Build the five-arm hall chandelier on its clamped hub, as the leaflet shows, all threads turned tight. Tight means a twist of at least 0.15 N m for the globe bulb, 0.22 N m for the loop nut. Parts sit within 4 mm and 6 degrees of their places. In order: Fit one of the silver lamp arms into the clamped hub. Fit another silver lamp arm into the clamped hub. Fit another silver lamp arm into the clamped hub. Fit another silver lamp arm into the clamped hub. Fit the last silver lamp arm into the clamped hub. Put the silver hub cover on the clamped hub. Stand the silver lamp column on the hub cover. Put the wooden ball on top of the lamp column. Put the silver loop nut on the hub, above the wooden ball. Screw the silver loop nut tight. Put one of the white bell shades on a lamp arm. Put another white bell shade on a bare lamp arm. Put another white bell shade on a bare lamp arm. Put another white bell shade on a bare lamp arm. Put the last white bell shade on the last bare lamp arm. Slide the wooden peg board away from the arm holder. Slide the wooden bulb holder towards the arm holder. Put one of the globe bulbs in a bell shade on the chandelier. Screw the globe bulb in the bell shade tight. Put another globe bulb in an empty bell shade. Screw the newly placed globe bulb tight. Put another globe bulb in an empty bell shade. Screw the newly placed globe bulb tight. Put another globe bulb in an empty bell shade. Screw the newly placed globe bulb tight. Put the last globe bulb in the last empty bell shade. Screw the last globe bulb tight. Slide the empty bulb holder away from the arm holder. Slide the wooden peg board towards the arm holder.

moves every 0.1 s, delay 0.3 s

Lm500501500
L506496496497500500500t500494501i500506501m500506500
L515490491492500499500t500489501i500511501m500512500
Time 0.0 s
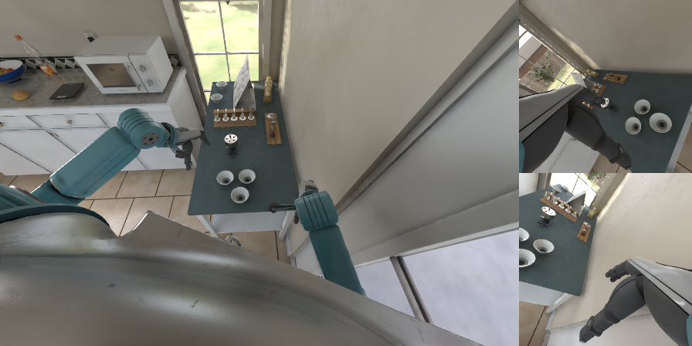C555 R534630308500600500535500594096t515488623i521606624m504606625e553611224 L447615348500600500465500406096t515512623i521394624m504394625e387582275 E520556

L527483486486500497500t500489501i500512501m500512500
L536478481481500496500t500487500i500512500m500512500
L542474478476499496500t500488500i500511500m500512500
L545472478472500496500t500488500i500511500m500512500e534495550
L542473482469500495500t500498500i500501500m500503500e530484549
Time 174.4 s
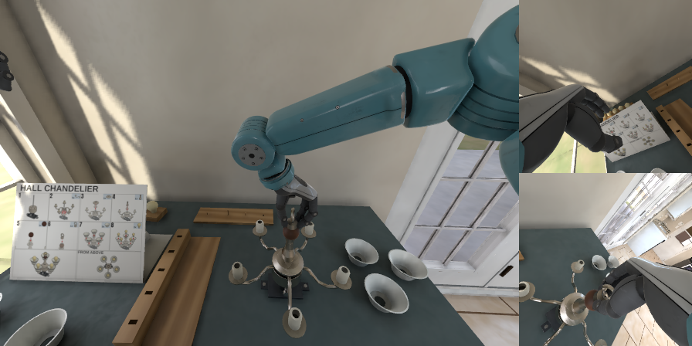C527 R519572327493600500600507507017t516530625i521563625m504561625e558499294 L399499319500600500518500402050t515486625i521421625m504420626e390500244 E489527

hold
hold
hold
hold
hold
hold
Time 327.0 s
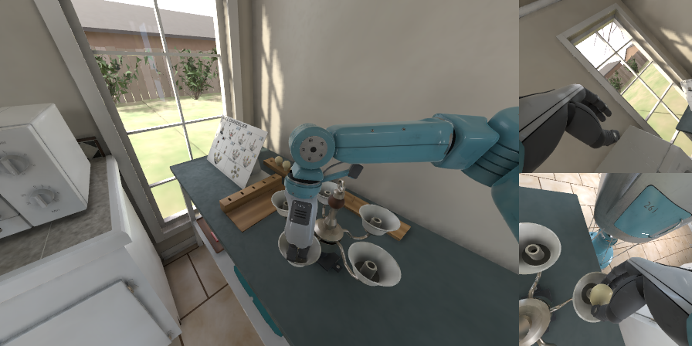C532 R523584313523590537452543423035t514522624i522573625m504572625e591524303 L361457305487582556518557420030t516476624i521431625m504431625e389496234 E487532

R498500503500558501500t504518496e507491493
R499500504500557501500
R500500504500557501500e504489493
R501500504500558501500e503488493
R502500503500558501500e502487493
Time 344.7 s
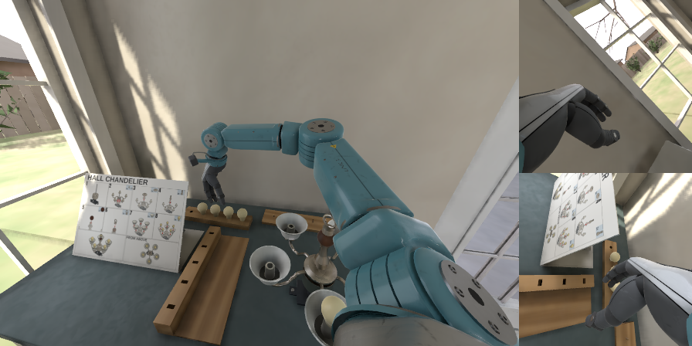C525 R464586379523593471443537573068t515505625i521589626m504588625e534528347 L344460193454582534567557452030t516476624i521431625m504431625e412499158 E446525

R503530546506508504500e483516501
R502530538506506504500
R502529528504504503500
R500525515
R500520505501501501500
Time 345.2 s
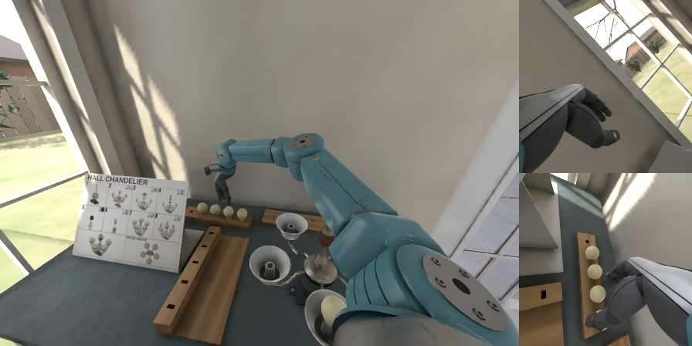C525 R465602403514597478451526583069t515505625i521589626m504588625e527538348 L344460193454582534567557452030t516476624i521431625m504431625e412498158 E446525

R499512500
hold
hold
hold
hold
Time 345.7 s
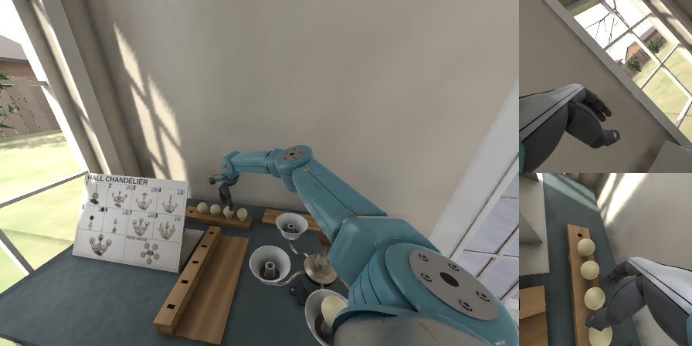C525 R465611406511597479452524585069t515505625i521589626m504588625e524543348 L344460193454582534567557452030t516476624i521431625m504431625e412498158 E446525

R500506500t500503500i500496500m500495500
R500511500
R500513500501500499500m500495500
R500512500t500503500i500496500m500495500
R500512500i500496500m500495500
R500512500i500496500m500495500
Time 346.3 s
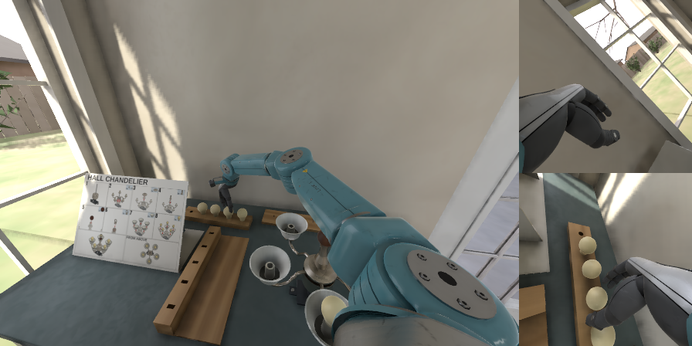C525 R465615406512597480452524585062t515507625i521585626m504584626e523545348 L344460193454582534567557452030t516476624i521431625m504431625e412498158 E446525

R500507500t500503500i500496500m500495500
Ri500495500m500495500
Rt500503500i500495500m500495500
Rt500503500i500495500m500495500
Rt500504500i500494500m500494500
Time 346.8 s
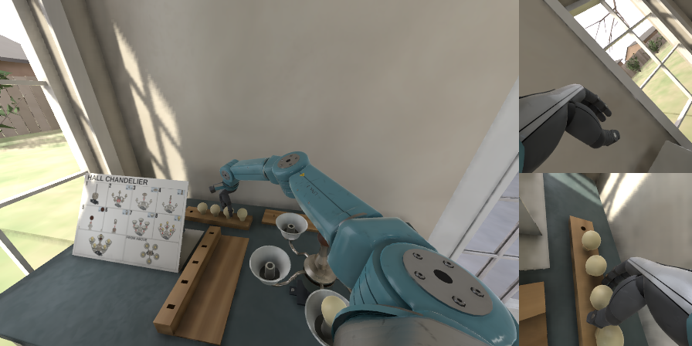C525 R465619406512597480453523585051t515511625i521578626m504576626e522547348 L344460193454582534567557452030t516476624i521431625m504431625e412498158 E446525

Rt500504500i500494500m500494500
Rt500505500i500494500m500494500
Rt500505500i500494500m500494500
Rt500500499i500494500m500500499
Rt500506499i500497499m500498499
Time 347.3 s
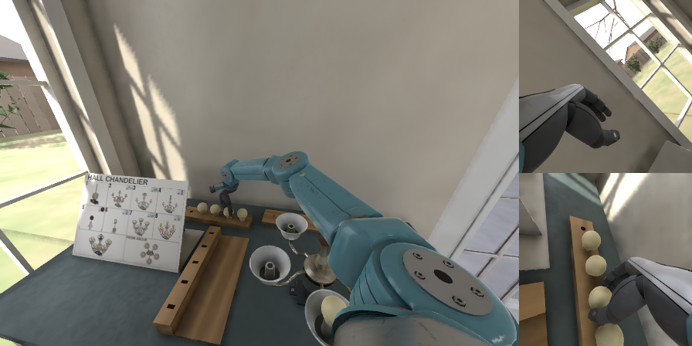C525 R465619406512597480453523585040t515515625i521571626m504569626e523547348 L344460193454582534567557452030t516476624i521431625m504431625e412498158 E446525

Rt500513498i500494498m500497498
Rt501519497i500492497m500495498
Rt501514498i500493498
R500495500t501514498i499492498m500495499
R500485500
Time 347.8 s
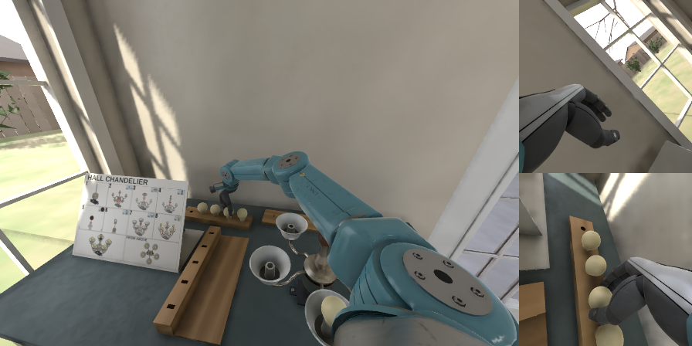C525 R465619406512597480453523585037t515516624i521568625m504568625e523547348 L344460193454582534567557452030t516476624i521431625m504431625e412498158 E446525

R500475500
R500470499e504483500
R501469496499494500500e509482499
R502469490499481500500
R504470485500471500500
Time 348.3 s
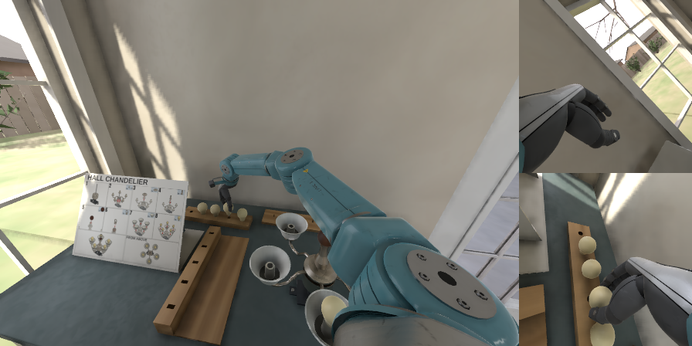C525 R465610406512597480453523585037t515516624i521568625m504568625e524542348 L344460193454582534567557452030t516476624i521431625m504431625e412499158 E446525

R504470483500467500500t501515498m501495498
R504470482500467500500t501516497i500490498m501494498
R504470481500467500500t501518497i500489498
R505470482500467500500t501519496i500489497m500493498
R505472483500468499500t501519497e503491499
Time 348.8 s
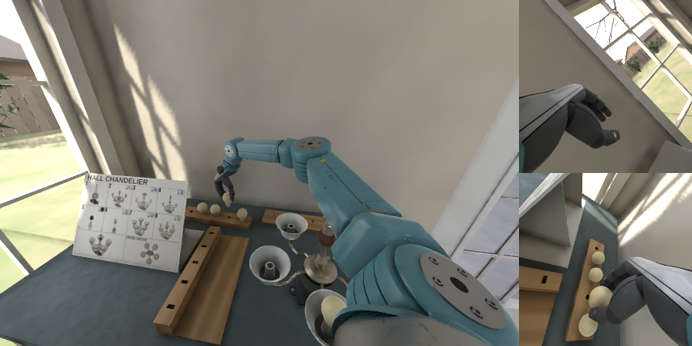C525 R468592398520597489416523549036t515516624i521568625m504567625e534537348 L344460193454582534567557452030t516476624i521431625m504431625e412498158 E446525

R504475485499472499500e499490498
R503481488499478500500
R502488492500485500500t501517497i499491498m500494498
Rt501514498i499493499m500495499
hold
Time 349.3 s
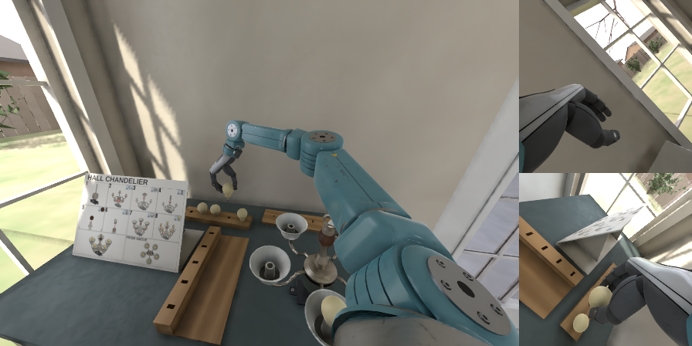C525 R470580391523597500403523503036t515516624i521568625m504567625e537533348 L344460193454582534567557452030t516476624i521431625m504431625e412498158 E446525

hold
Ri500492498m501495498
R500500500 B499500499
B496498489
B491494472
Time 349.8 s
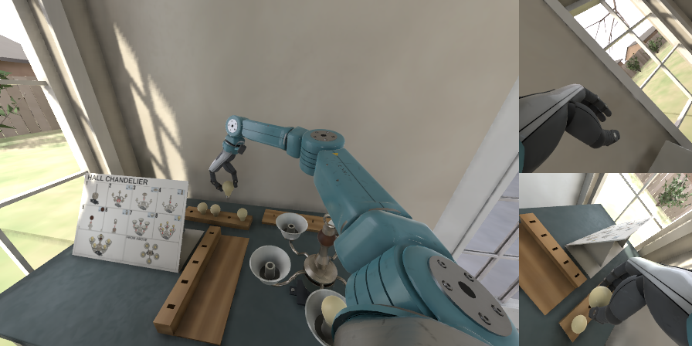C525 R470579391523597501403523500036t515516624i521568626m504567626e536533348 L344460193454582534567557452030t516476624i521431625m504431625e412498158 E446525

B485491456
B482490446
B481490444
B484491451
B489494466
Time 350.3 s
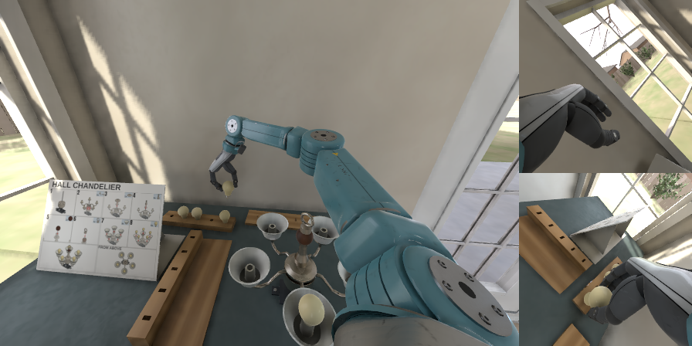C525 R470579391523597501403523500036t515516624i521568626m504567625e536532348 L344460193454582534567557452030t516476624i521431625m504431625e412498158 E446525

B495497484
hold
hold
hold
hold
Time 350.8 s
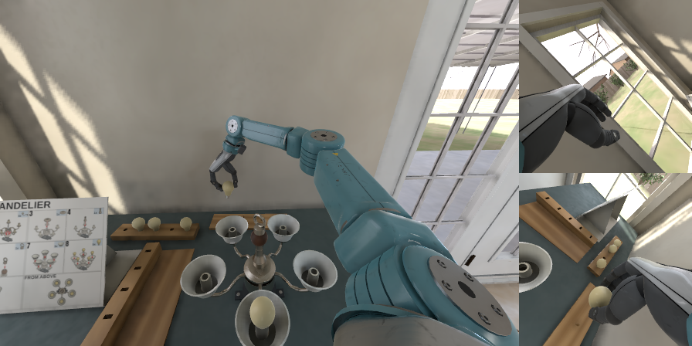C525 R470579391523597501403523500036t515516624i521568626m504567625e536533348 L344460193453582533567557452030t516476624i521431625m504431625e412498158 E446525

hold
hold
R502499492500492500500
R505498483500484500500
R507497475500477500500
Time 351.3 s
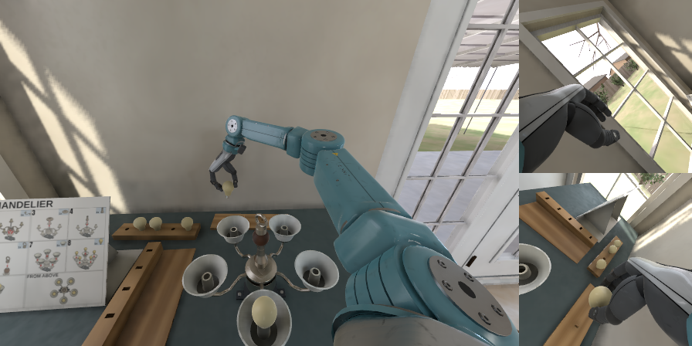C525 R470579391523597501403523500036t515516624i521568626m504567625e536533348 L344460193454582534567557452030t516476624i521431625m504431625e412498158 E446525

R509497470500472500500
R510496467500469500500i499492498
R510496466499468499500t501517497i499490497m500494498
R510496466499468499500t501518497i499489497e508499500
R510497465499468499500t501519497e508498499
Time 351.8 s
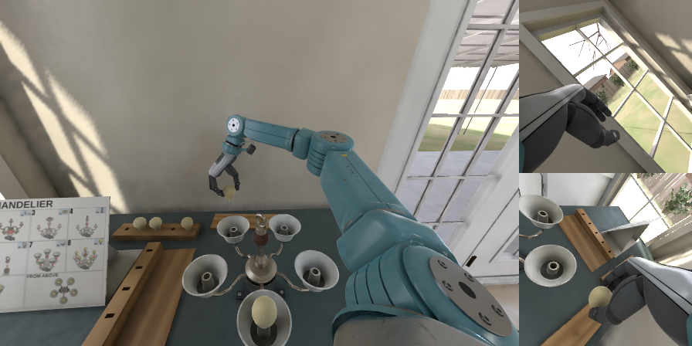C525 R474577376520597513414524454036t515516624i521568626m504567625e543534348 L344460193454582534567557452030t516476624i521431625m504431625e412498158 E446525

R511496466500468500500e506498498
R511497467500468500500
R509500470499471499500
R508505475499476499500
R505512485499486499500t500516497i500491497
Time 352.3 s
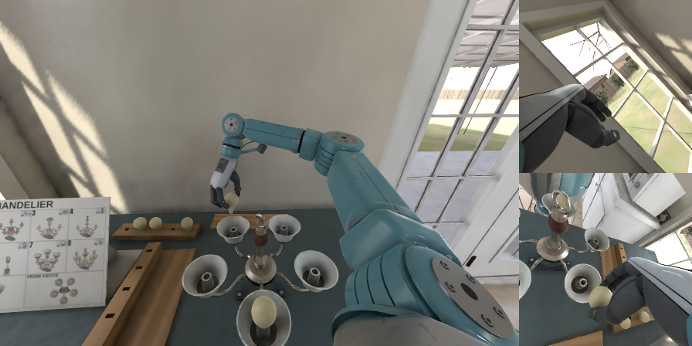C525 R479576359510597522454524415036t515516624i521568625m504567625e547534347 L344460193454582534567557452030t516476624i521431625m504431625e412498158 E446525

R502517495t500514498i500492498m501495499
R500513500500500500500
hold
Ri499492498
hold
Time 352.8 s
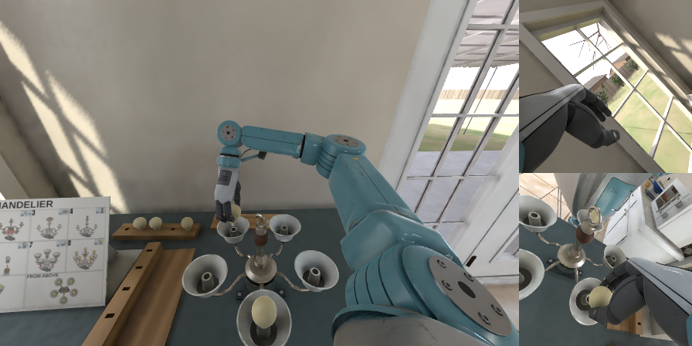C525 R481581353507597523470524408036t515516625i522568625m505567626e548536348 L344460193454582534567557452030t516476624i521431625m504431625e412498158 E446525

hold
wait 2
R498503498501500501500
R497505496503500502500
R498506497502500502500
R499505499
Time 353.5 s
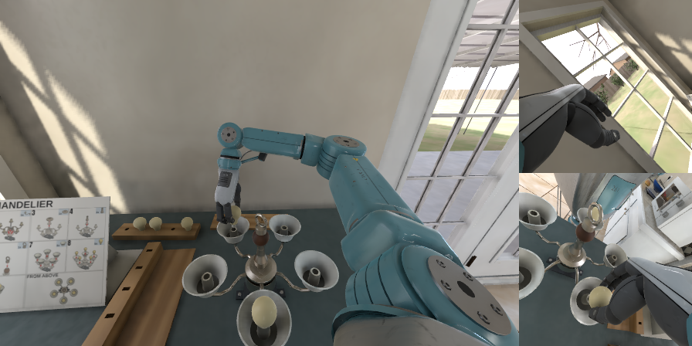C525 R481581353507597523469524408036t515516625i521568625m505567626e549536348 L344460193454582534567557452030t516476624i521431625m504431625e412498158 E446525

R500506500
R500506500
R500506500m500495498
R500507500t502517497i499492498
Rt502520496i499492498
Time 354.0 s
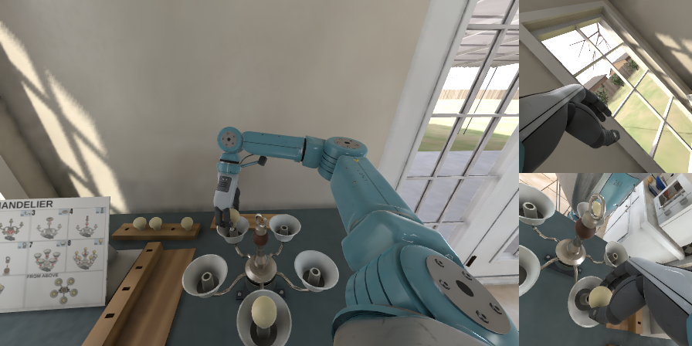C525 R480584353504597526469526409036t515516625i521568625m505567626e550537348 L344460193454582534567557452030t516476624i521431625m504431625e412498158 E446525

R500505499m500496499
hold
hold
hold
R500500499
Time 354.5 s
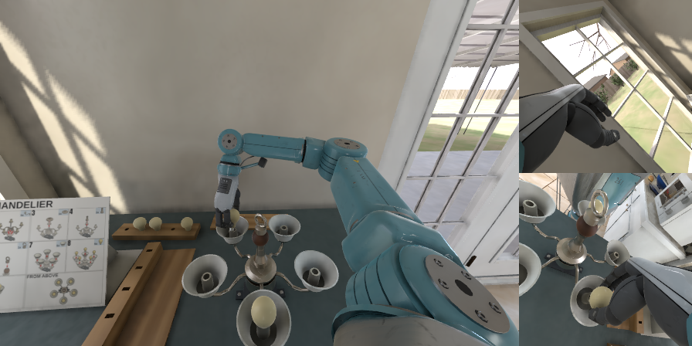C525 R480585353504596526469526409035t515515624i520565624m504565625e550537348 L344460193454582534567557452030t516476624i521431625m504431625e412498158 E446525

R500496499
R499493499
R499490499t501517498i500493499e499494500
Rt501513499i500494499m500496499e500494499
hold
Ri500492498
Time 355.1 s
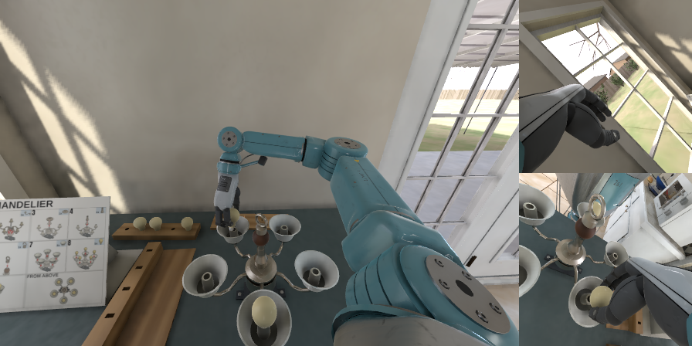C525 R480582352504597526469526409035t515517624i520567625m504567625e549536348 L344460193454582534567557452030t516476624i521431625m504431625e412498158 E446525

hold
hold
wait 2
R500502501502500498500
R500504501503500496500
R500505500502500496500
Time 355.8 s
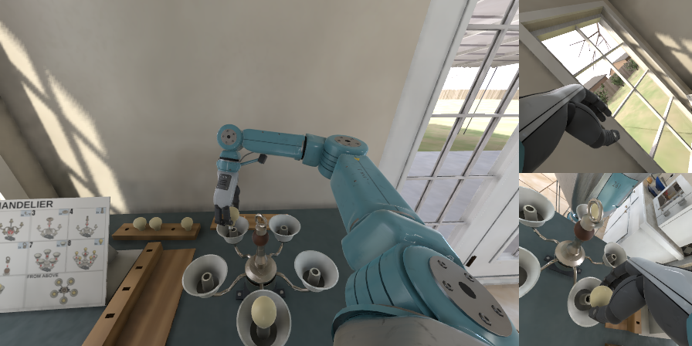C525 R480582353505596526469526409035t516517625i521568625m504567626e549536347 L344460193454582534567557452030t516476624i521431625m504431625e412499158 E446525

R500505499
R500505500
R500506500
R500506500
R500507500t500515497m500495498
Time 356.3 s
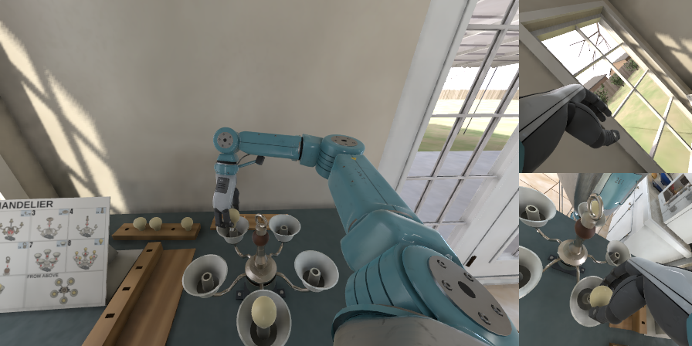C525 R480584353509596528470530409035t516517625i521568625m504567626e548536348 L344460193454582534567557452030t516476624i521431625m504431625e412499158 E446525

Rt501518496i499493498
Rt501521496i499493498
Rt501520496
Rt501520497
hold
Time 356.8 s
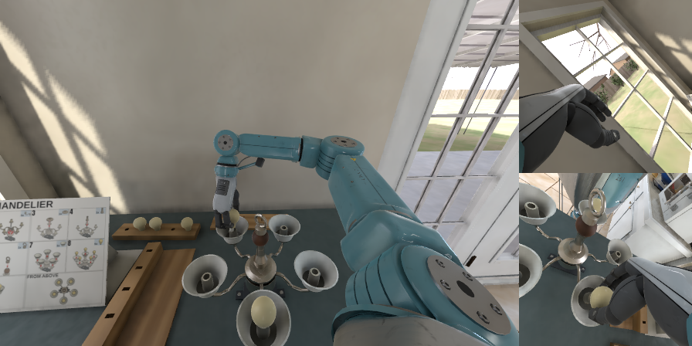C525 R480585353509595529470530409035t515515624i521565625m504565625e548536348 L344460193454582534567557452030t516476624i521431625m504431625e412499158 E446525

hold
R500500500
R500496500
R500493499
R500491499t500516497i500493498
R500493500t500512498i500493498
hold
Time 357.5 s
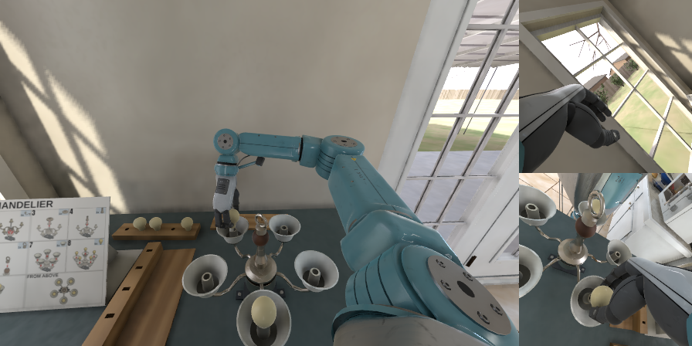C525 R480584353509596528470530409034t516518624i521567625m504567625e548536348 L344460193454582534567557452030t516476624i521431625m504431625e412499158 E446525

hold
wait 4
R500503500502500500500
R500505499504500500500
R500506499
R500505500
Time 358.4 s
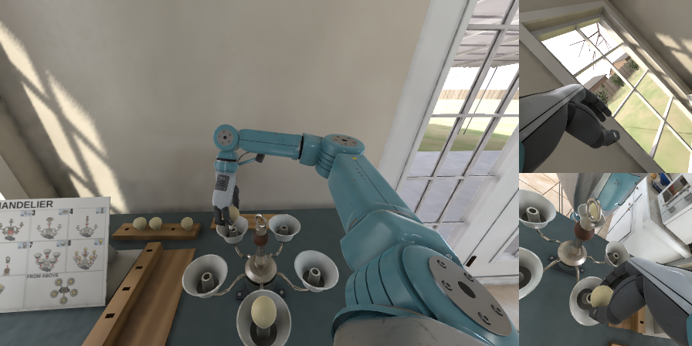C525 R480583353509595529470530410035t515517624i521567625m504567625e548535348 L344460193454582534567557452030t516476624i521431625m504431625e412499158 E446525

R500506500
R500506500
R500506500
R500507500t500515498
Rt500518497i500493499
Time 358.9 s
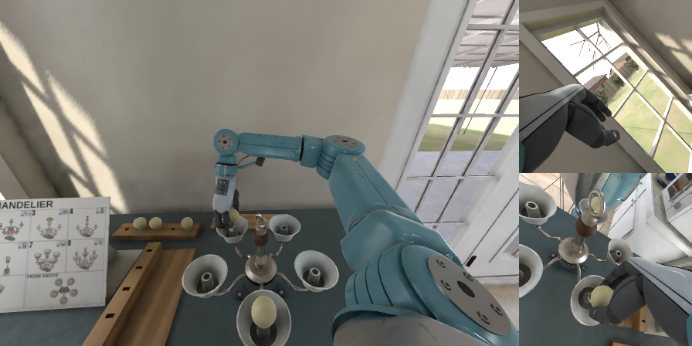C525 R480585353509594532470533410035t515517624i521567625m504566625e548536348 L344460193454582534567557452030t516476624i521431625m504431625e412499158 E446525

Rt500521496
Rm501496499
Rt501520497
Rm501495499
hold
